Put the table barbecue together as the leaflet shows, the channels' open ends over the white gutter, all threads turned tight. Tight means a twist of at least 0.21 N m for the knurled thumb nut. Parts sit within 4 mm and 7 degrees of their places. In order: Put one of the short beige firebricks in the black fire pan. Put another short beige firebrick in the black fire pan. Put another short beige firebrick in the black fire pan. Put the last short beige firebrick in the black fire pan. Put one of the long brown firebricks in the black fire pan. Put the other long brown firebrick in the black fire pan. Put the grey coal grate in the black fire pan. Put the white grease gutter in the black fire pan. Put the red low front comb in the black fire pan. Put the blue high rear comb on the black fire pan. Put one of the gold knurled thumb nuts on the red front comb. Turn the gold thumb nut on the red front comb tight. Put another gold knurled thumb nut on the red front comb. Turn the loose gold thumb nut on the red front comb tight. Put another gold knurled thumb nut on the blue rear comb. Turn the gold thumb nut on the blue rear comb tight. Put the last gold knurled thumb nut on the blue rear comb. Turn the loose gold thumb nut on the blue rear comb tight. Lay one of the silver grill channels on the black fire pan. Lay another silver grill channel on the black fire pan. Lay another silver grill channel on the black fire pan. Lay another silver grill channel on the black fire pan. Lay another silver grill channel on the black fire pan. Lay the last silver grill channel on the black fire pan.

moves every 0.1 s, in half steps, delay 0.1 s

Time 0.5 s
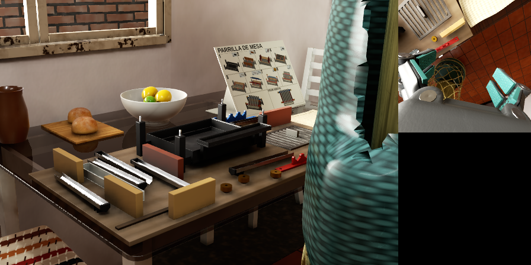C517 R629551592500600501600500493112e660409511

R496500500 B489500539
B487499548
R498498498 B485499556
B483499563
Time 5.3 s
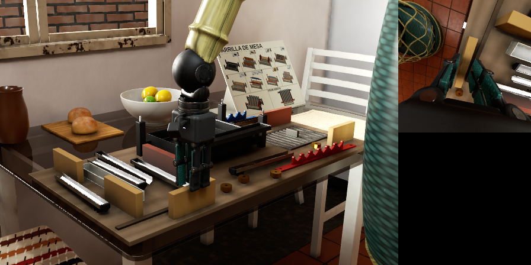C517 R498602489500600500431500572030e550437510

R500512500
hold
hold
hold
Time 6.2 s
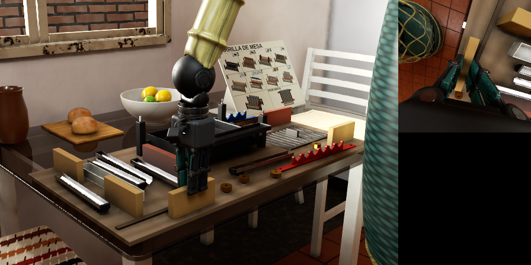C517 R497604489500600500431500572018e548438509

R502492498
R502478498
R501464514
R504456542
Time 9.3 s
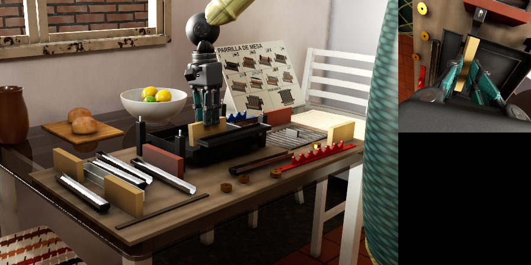C517 R506588560507599493433510573018e593451557

hold
hold
R500502498
R500508498500500502500
R498518498
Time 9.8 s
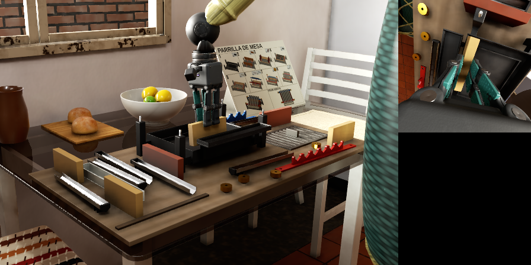C517 R506588560507600493433510573018e593451557

R500526500
R500530500
R500532498
R500524498
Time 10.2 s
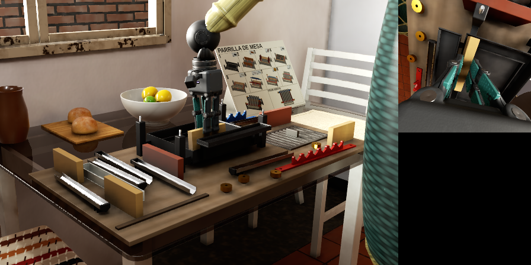C517 R506594560506600493433509573018e590453558

R500514498
hold
hold
R500502498498500500510
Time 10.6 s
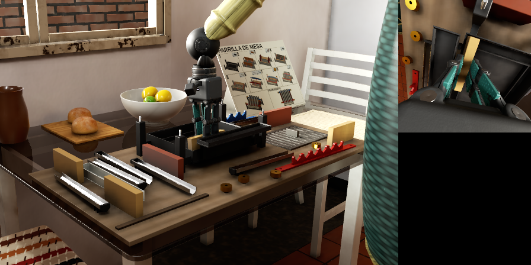C517 R506597560506600493433509573018e588455558

R500502498498500500506
hold
R502500498
R500494500
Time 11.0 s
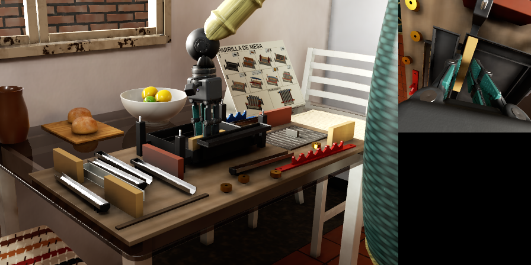C517 R506598560506600493432510573024e588455559

R500470498
R496446498500504500500
R472440491502516500500e505474482
R447454483502528500500e475480475
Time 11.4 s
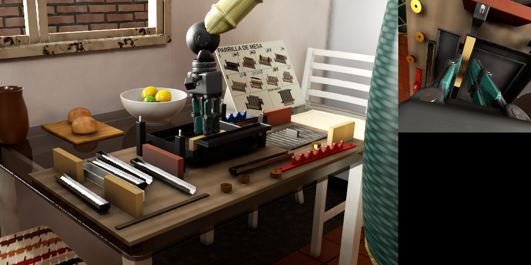C517 R505590560505600493435509575024e591451557

R425470478502538500500
R413478474502544502500
R407486472504546502500
R407496472504548500500
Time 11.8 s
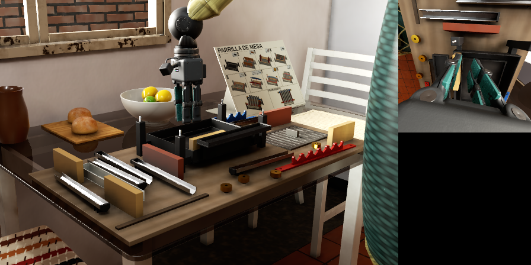C517 R491584555503600493455508589024e581448550

R407508474502548500500
R407514474502548502500
R409518474504548502500e418524452
R409520474504548500500
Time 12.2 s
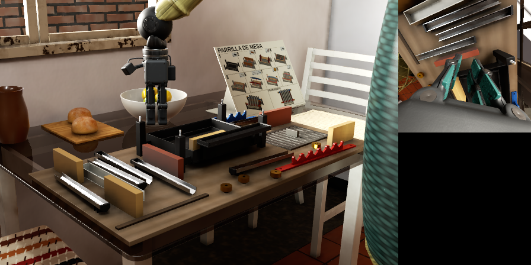C517 R471585550500600494490506599024e563450539

R407522474504548500500
R409524474504548500500
R409524474504548500500
R409522476504548500500
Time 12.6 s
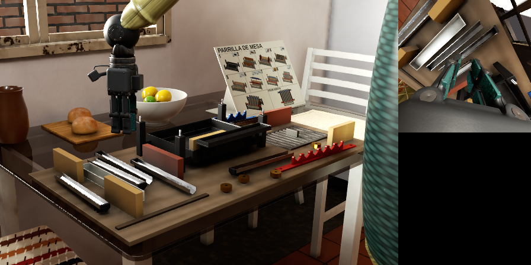C517 R448590543499600497530503595024e540460524

R411522476504548498500
R413522476504546498500
R421522478504542500500
R433518481502534500500
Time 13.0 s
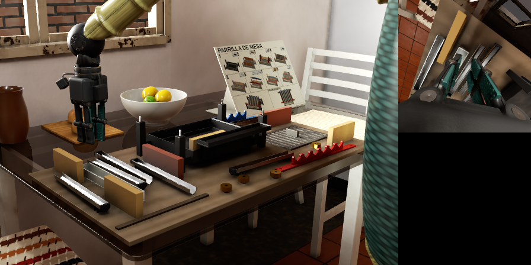C517 R429595537500600499561500579024e525473512

R453512488502524500500
R470506493502516500500
R486502497502510502500
R496500500
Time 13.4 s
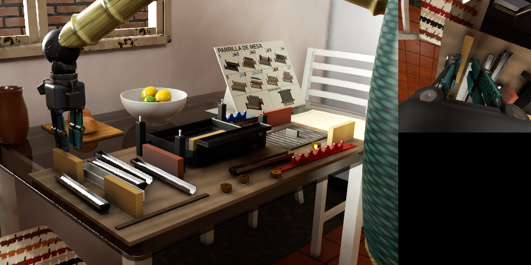C517 R420597534501600500573499568024e521479508

hold
hold
hold
hold
R500500502
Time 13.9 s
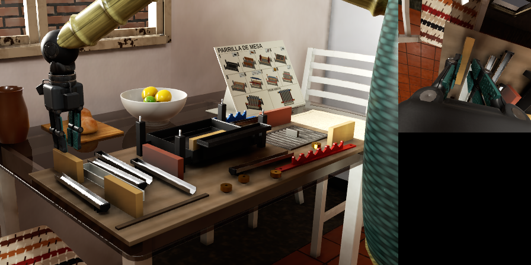C517 R419597534500600501574500567024e520479507

hold
R502500502
hold
R500498500
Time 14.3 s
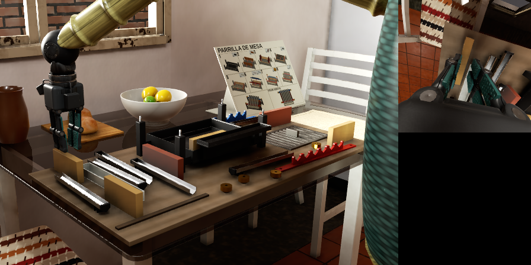C517 R419597535500600501574500567024e520479508

hold
R498502496500500500506
R498506492500498498500
R498512492
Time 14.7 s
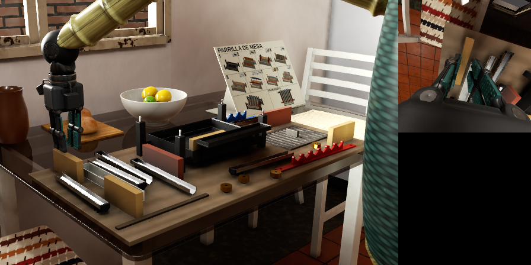C517 R419598534500600501574500567029e520479507

R498520494
R500526498e500516508
R502526500
R502522500
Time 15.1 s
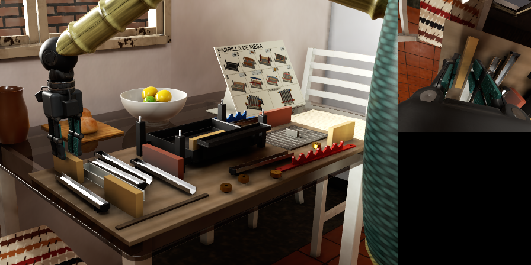C517 R419602533501600500574499567030e519483508

R500516500
R500510500
hold
hold
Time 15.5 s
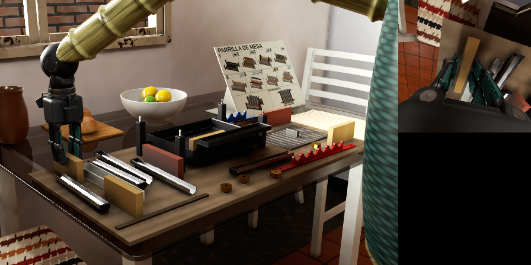C517 R419605533501600501574499567030e519485508

hold
R500498498500500500470
hold
hold
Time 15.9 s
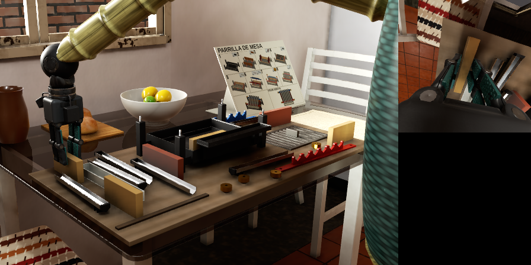C517 R419605533501600501574499567018e519485508

R500500500
R500496500
R500474500
R502450502
R515436513500490500500
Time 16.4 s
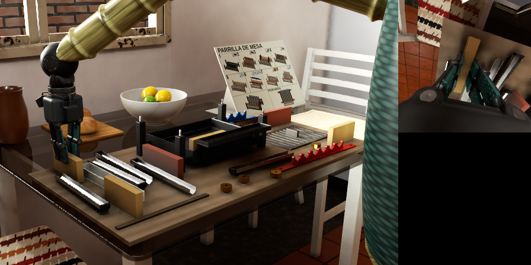C517 R419604533501600500574499567018e519484508

R531434528500478500500
R546440546498466500500
R557444555498456500500
R563446561500452500500
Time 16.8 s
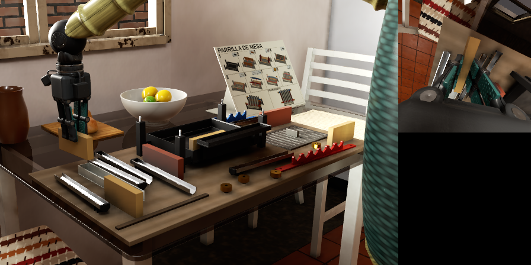C517 R426589541501600501559499580018e529469515

R561446559500452500500
R561448559500452500500
R563448561500452500500e567464561
R563446561500452500500
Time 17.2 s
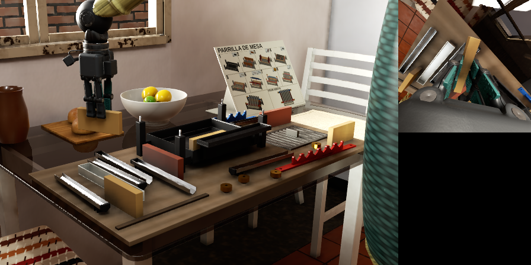C517 R438580552500600501531499595018e539461524

R565450561498452498500
R567468561500448498500
R569488567500446500500
R571496569500446500500
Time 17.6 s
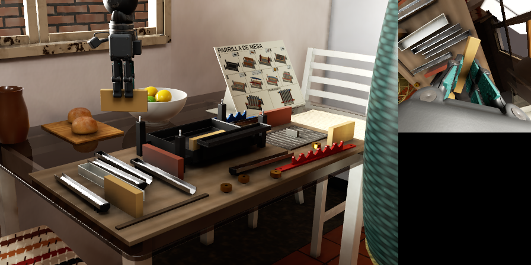C517 R453570566500600501494499600018e555455536

R573496570500446500500
R573496570500444500500e575510562
R569500565500446500500e573516560
R554532551500460498500e546526546
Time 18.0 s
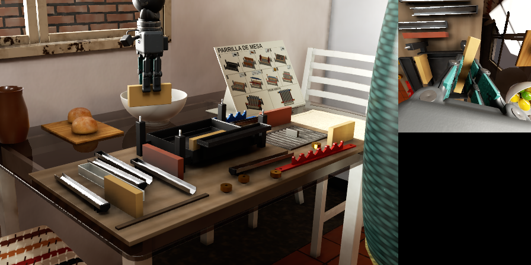C517 R470570583499600501449499586018e575456552

R535564532500474498500
R517576517500484500500
R510568508500490500500
R508548504
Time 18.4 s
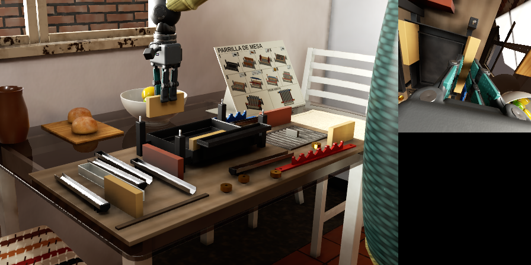C517 R477581590500600501434500576018e577463558

R504532502
R500514500
hold
hold
